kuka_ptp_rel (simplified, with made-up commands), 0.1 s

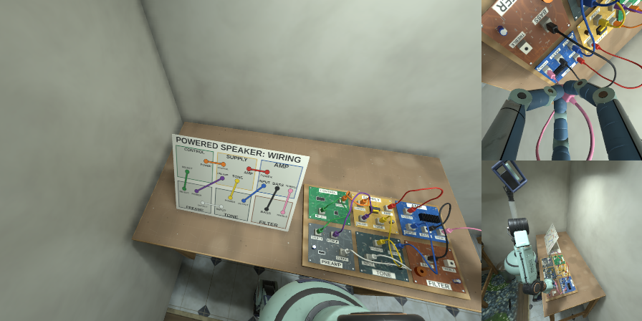R joints 78 39 105 50 61 -139, 236 -414 173, 56 30 -77, 71 31 64, 4, tips 0 -5 144, 11 5 146, -12 5 146. Torso joints 316. Base. Camera 37 224 754, 53 11 -84, 20 -98 0

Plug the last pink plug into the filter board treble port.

PTP_REL {A1 0.19, A2 2.42, A3 -0.30, A4 1.29, A5 -0.67, A6 -3.12}
GRIP(1.0)
SET_index({index_x 0.0, index_y 0.0, index_z -1.0})
